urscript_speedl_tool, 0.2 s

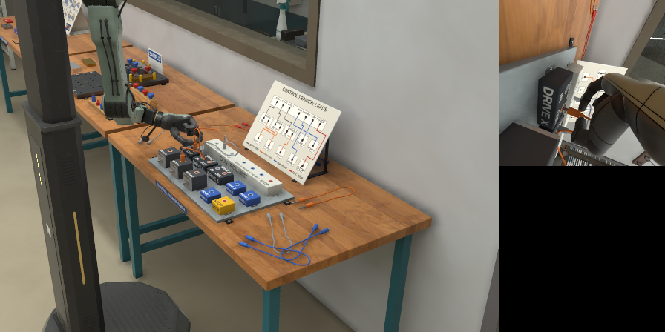R -200 989 2227, 66 36 -66, 72 -3 69, 6, tips 23 38 127, 29 72 131, 8 54 75, -13 52 67. Base. Camera 1078, 0 44 90, 100 -1 0

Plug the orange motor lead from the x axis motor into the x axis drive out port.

speedl(in_tool([-0.021, 0.002, -0.001, 0.00, 0.00, 0.00]), a=5)
rq_move(235)
set_thumb([0.000, 0.000, 0.000])
set_index([-0.009, 0.008, 0.001])
set_middle([0.000, -0.003, 0.023])
set_ring([0.000, -0.008, 0.018])
set_base([0.000, 0.000, 0.00])
